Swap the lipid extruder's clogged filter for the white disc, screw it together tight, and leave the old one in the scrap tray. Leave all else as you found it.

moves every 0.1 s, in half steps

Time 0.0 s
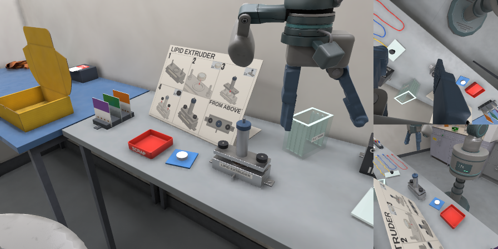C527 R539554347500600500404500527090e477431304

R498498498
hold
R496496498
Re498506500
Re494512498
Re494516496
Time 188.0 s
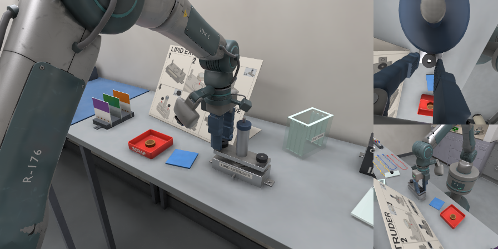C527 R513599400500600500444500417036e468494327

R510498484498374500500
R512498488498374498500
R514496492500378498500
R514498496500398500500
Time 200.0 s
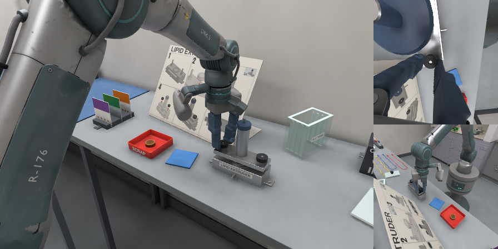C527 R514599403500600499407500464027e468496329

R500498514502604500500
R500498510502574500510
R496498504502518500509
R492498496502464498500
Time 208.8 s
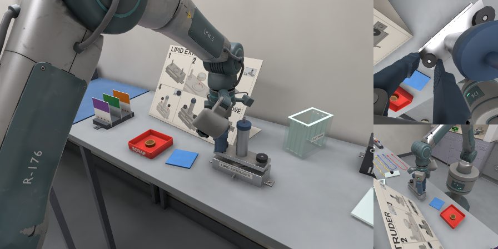C527 R515600398499600500506500400036e469494326

R514498498500398498500
R508498500498426498486
R500496502498482500500
R492496502500536500500
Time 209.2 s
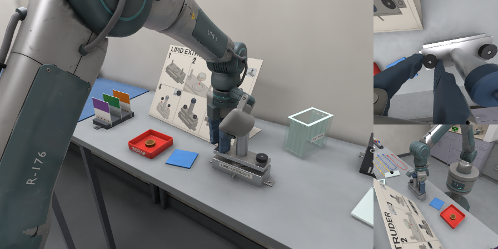C527 R517600398500600499541499409028e470495326

R486496504502584500500
R482496506502612498500
R482498510500624500491
R482496512502626500500
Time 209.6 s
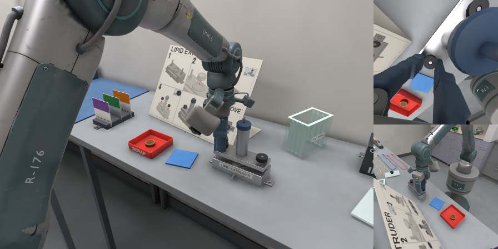C527 R515600400501600499478500402027e468495327

R486496514502626500500
R490496516502628502500
R494496518502628500500
R496496518502624500500
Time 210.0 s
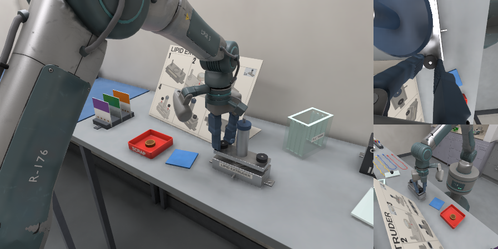C527 R514600403500600499407500464027e468496329

R500496516502604500500
R500496512502574500510
R496496504502518500509
R492496498502464500500
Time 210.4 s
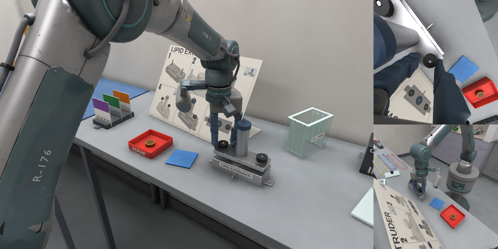C527 R514600405500600499400500498036e469497330

R492498486502416500500
R492498478502390500500
R498498476500376500500
R502496478500372500500
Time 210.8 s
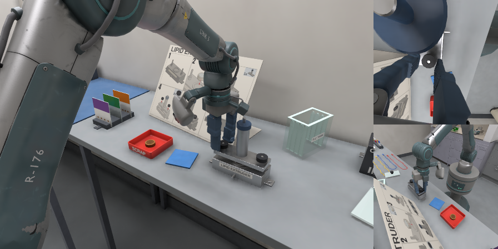C527 R513600401500600500429500430036e468495327

R508496482500372500500
R512498484500372500500
R516498488500372498500
R518498494500376498500
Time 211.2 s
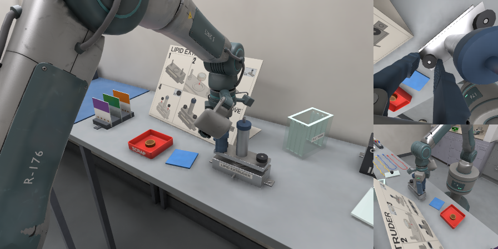C527 R516600398500600500509500400036e469495326

R514496498500396498500
R508498502498424500481
R498498506500482500500
R490498512500536500500
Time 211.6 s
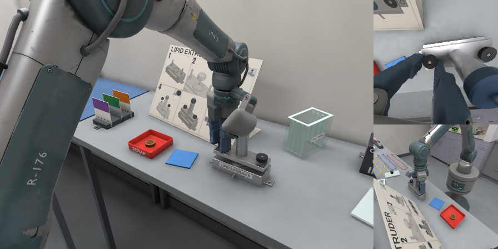C527 R518600398499600499548500412029e470496327

R486498514502582498500
R486498516502604498500
R488498518502616498500
R492498520502618500500
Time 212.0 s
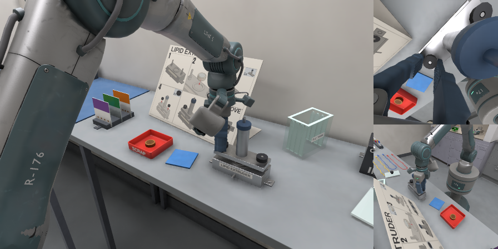C527 R515600399500600499477499403028e469496327

R496498520502618500500
R498498520502618500500
R502498520502618498500
R506498518502614498500
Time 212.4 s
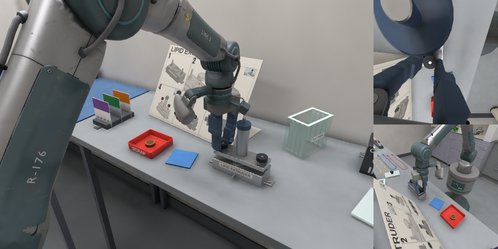C527 R513600402499600498415499447028e469497329

R508498516504598498500
R510498512504576498500
R510498508504546498500
hold
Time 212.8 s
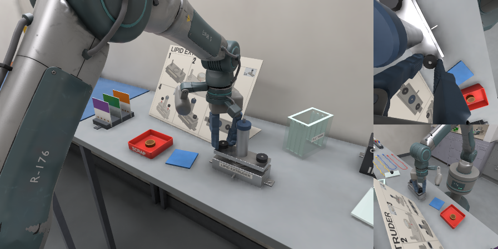C527 R514600404499600499401499487028e469497330

R508498502
hold
hold
R502498500502502498510
R496498498502492498508
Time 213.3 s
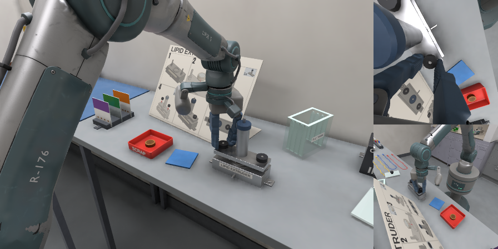C527 R514600404499600500401499487029e469497330

R492498492502454498500
R492498484500414498500
R496496480500390498500
R502496480500384498500
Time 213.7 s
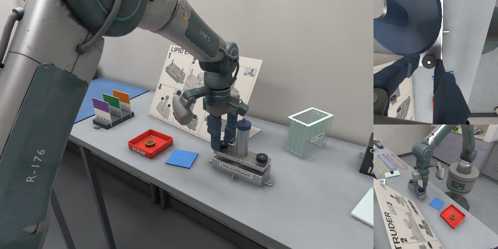C527 R513600401500600500424500435036e468495328

R506496482500382500500
R510498484500382500500
R512498488500384500500
R514496490500384500500
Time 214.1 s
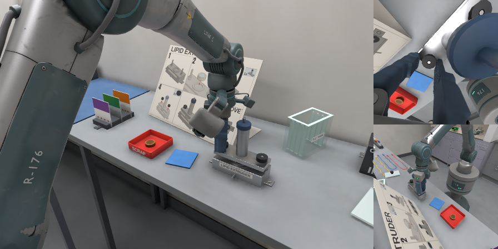C527 R515600398500600500495500400036e469494326

R516496496498384498500
R514498500498390498481
R504498504500430498500
R496498506500478500500
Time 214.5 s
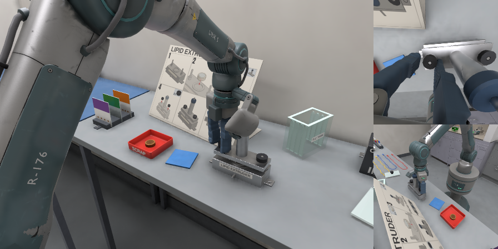C527 R518600398500600500554500416029e470495327

R488496514500524500500
R484496520500552500500
R484496522502570500500
R484496522504576500500
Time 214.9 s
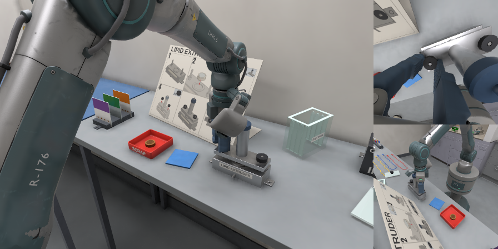C527 R517600399500600498522498402027e470496328

R488496522504578498500
R490496524504578498500
R492496524504578498500
R494496526504578498500
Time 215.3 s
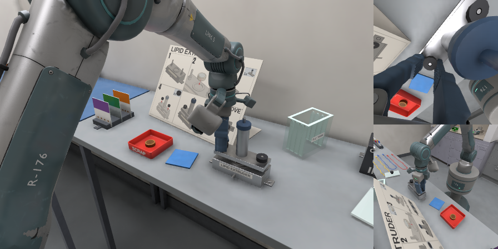C527 R516600399500600498473498404027e470497328

R498496526506580498500
R500496526506580498500
R504496526506580498500
R506496526504580498500
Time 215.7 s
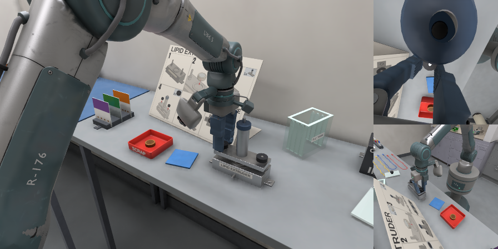C527 R514600401499600498430498429028e469497329

R508496524504582496500
R510496526504582496500
R514496524506580496500
R518496522506574496500
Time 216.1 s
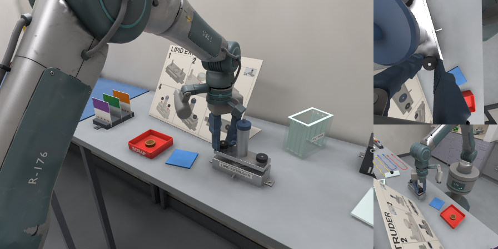C527 R514600402499600498403498474028e470498330

R518496516506548496500
R518496512504522496500
R516494508
hold
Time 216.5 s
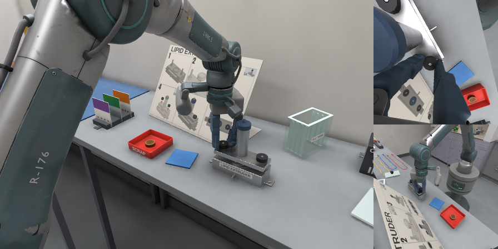C527 R514600403498600498401498489026e470498330

hold
R504494506504500496510
R494494504504494496500
R490494500504466498500
R490494492502436498500
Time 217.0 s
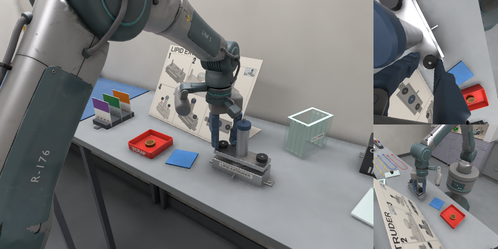C527 R514600404499600499401499486037e469497329

R494496484502418498500
R498496482500414498500
R504496486500414500500
R506498490500420500480
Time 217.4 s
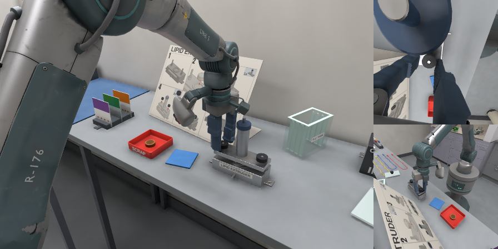C527 R513600401500600500429500430037e468495327

R506498496500448500500
R504498504500484500500
R506498514500514500500
R510498520500530500500
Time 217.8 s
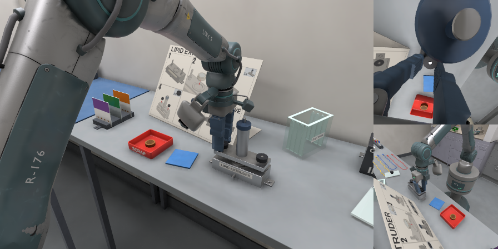C527 R514600401499600499443499418027e469496328

R512498520502540498500
R512498520502544496500
R512496522504548496500
R512496522504550496500
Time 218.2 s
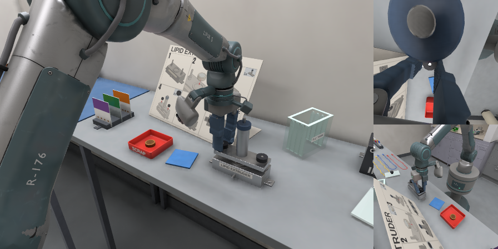C527 R514600401499600497424498435028e470497329

R512496522506550496500
R514496524506550496500
R516496522506548496500
R518496520506548496500
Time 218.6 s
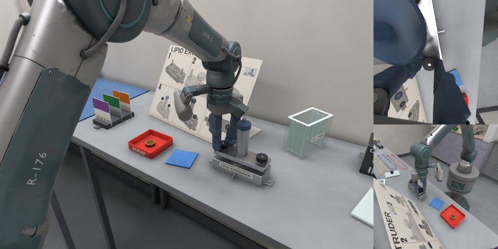C527 R514600402499600498408498462029e470497330

R518496518504548496500
R520496516504544496500
R520496514504528496500
hold
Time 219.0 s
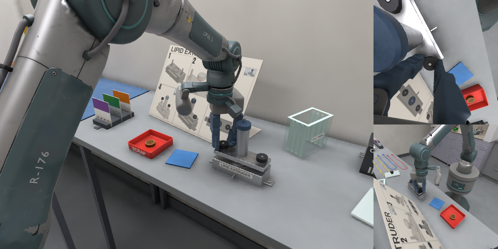C527 R514600403498600498401498487027e470498330

hold
hold
R506496508504502496510
R494496506504496496500
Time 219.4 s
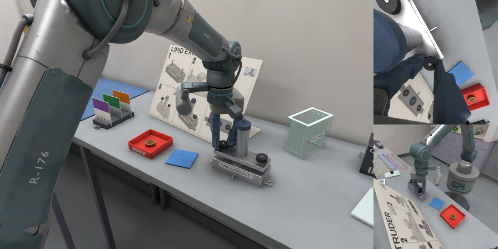C527 R514600403498600498401498488026e470498330

R490496504504482496500
R490496500504466496500
R494496490502458498500
R496496488500458500500
